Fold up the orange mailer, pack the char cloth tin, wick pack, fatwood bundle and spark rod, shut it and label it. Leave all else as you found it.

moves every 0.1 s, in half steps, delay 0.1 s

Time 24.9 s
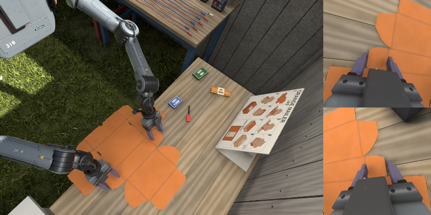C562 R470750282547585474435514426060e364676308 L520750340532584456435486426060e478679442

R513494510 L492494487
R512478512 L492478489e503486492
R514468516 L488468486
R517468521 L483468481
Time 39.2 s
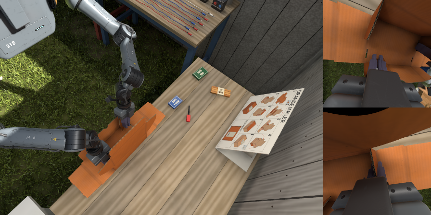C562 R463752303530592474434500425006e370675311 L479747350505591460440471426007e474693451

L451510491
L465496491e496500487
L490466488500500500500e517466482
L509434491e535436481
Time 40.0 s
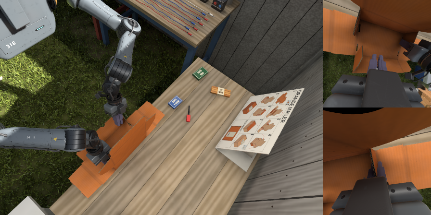C562 R463752303530592474434500425006e370675311 L474729347511590458438473426007e480679446

L527524549501496466500e518474529
L531530549502496462537e514488528
L532536553502496460500e504506525
L524530544501496468500e501512520
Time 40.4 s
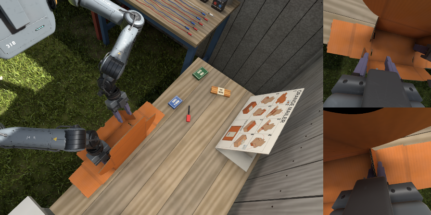C562 R463752303530592474434500425006e370675311 L481734357537584460436492424057e484673452

L511516524500498484500
hold
hold
hold
hold
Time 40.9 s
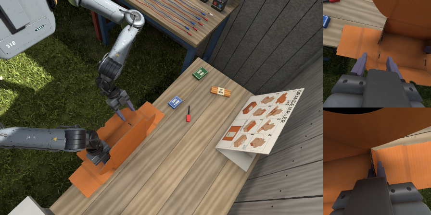C562 R463752303530592474434500425006e370675311 L483737361547579461436499423058e485674455

hold
L497504504
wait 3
L484484510
L475466518500500500507e505476491
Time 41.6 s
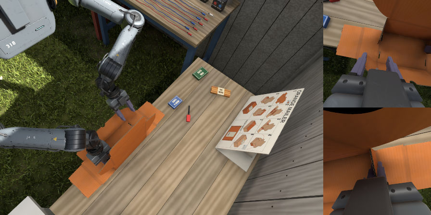C562 R463752303530592474434500425006e370675311 L483737361547579461436499423058e485675455

L479466519e510458489
L487478520502500500522e509456491
L495492519e508470501
L501502518e507480509
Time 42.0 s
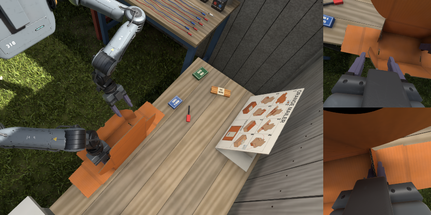C562 R463752303530592474434500425006e370675311 L479731365547579461436500423074e486667453

L502504512e505492509
hold
hold
hold
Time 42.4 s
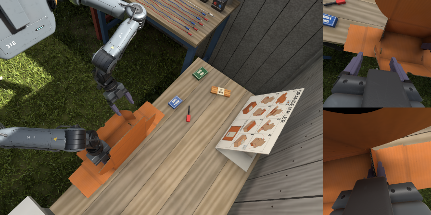C562 R463752303530592474434500425006e370675311 L480731367547579461436500423080e487665455

L512532488500500502489
L524562473502500502479
L529572470
L527566470500500500478e491520491
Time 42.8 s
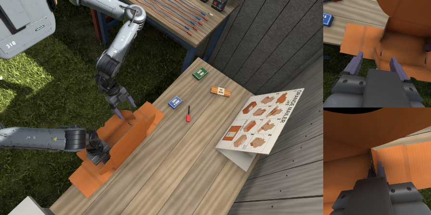C562 R463752303530592474434500425006e370675311 L483737363546580462436500423080e486669455

L526554476
L523536479496500497500
L523514481495500495500
L527496480493502491500
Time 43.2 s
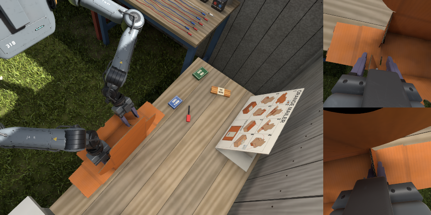C562 R463752303530592474434500425006e370675312 L489749357547580462437500423058e485672452

L532492476492502489500
L532498478490500488500
L529502480490500488500e501492494
L525508483491500491481
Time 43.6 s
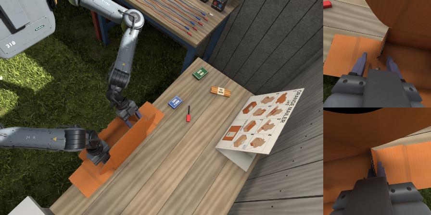C562 R463752303530592474434500425006e369675311 L495747352551575457436500423058e485672452

L510510487495500493500
L495512493499500496462
L485512494
L482514495498502498460
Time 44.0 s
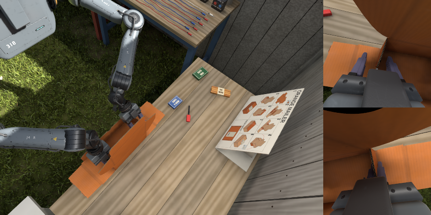C562 R463752303530592474434500425006e369675311 L500746347555570455437499423058e484671450

L486514500498500498460
L489514504500500498469
hold
hold
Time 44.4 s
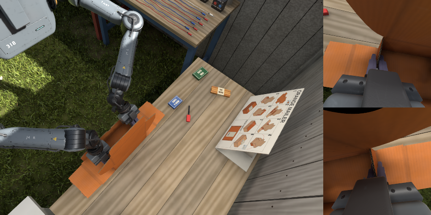C562 R463752303530592474434500425006e369675311 L499746345554570454436499423008e484671448

hold
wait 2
R495504505500500500500
hold
R497504506
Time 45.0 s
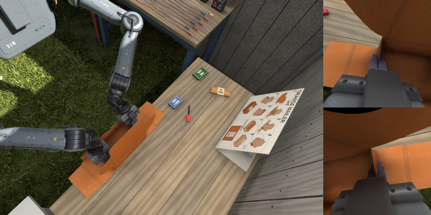C562 R463752303530592474434500425006e369675311 L499746345555570455436500423007e484671448

L495514507
R497502504
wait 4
R497502504500500500522
hold
hold
hold
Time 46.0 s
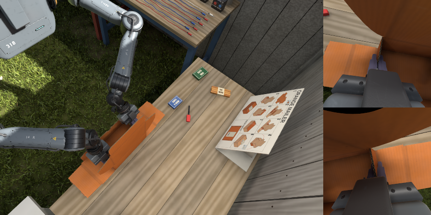C562 R463751303530591473434500425012e369675311 L498746345555570454436500423006e484671448

hold
hold
R489486508
R475454520
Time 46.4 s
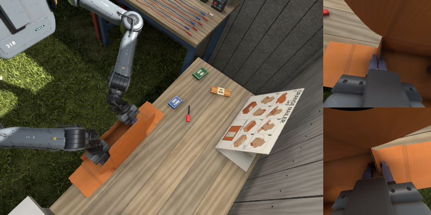C562 R463752303530591473434500425028e369675311 L498746345555570454436500423006e484671448

R451434527501500496493
R429434528501500490500
R409442529504498486483
R399448529504498484500e385488458
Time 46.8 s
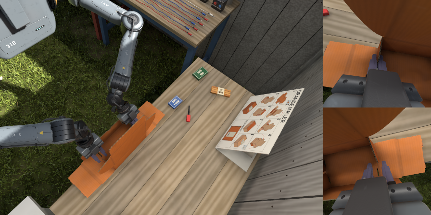C562 R453739308534590474434503425028e359673305 L498746346555570454436499423006e484671448

R403468526504498486480
R420496520506498489500
R449536515503498492500
R476578509
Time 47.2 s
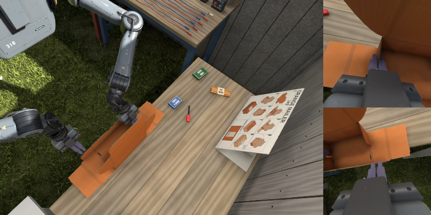C562 R434732313545587477436512424007e336672299 L498746345555570454436500423006e484671448

R499586496502500500500
R510562475506500503500
R523532465511498508500
R541512470520494513500
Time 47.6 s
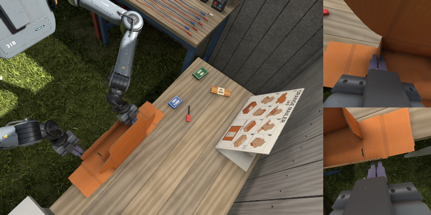C562 R433747311545587479437514424007e331678301 L498746346555570454436499423006e484671448

R558500480526494516500e584484505
R565496496528494516500
R565494510524496514500
R560492515519496511500
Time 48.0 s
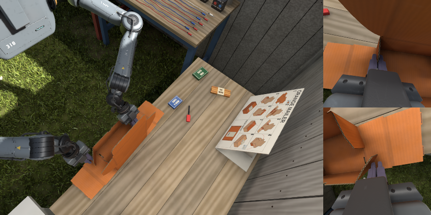C562 R442748306536593494438519424007e347676302 L498746345555570455437500422007e484672448

R550494528513496508500
R536498546511498506500
R516502557507498505500
R494504554e505504505
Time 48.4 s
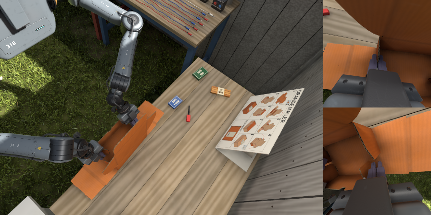C562 R456747312528595510439526425007e363674308 L499746346555570455436500423007e484671448

R491486535502500500500e497480491
R503454507e508458489
R507426491e506442487
R497412491503504496500e489434478
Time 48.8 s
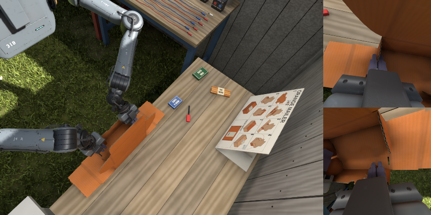C562 R456742319527596511439526425007e365670307 L498746346555570454436500423006e484671448

R473428490509512483504e431462461
R446468480520522463500e354516452
R427496475526530449508e303550464 L495514505498500498500
R419502472526534445500
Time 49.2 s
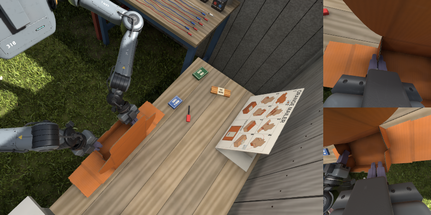C562 R452727316542589515437541434007e349664299 L498746346554570454436500423006e484671448

R425506475527534443511
R433514478529534442500
R447528486527534441500
R468544497525534443500
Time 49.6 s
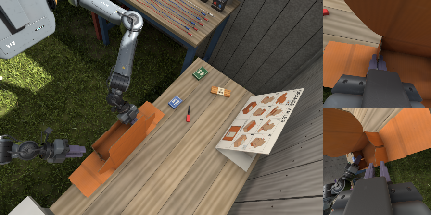C562 R436729310578560515448576462019e307672301 L498746346555570454436499423006e484671448

R483562508527536443504 L497514506
R490574513527536441500e505604549
R494582513522534447500
R494586511518526460500
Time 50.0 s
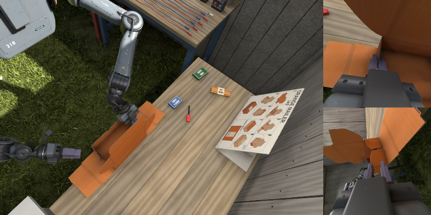C562 R432740311598520500480597489023e299687310 L498746346555570454436499423006e484671448

R494570511512518475500
R495538505504510488500
hold
hold
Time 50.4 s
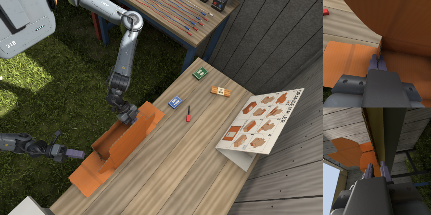C562 R432754313599500488500600500023e304705321 L498746346555570454436499423006e484671448

hold
hold
R495502503
R493502505
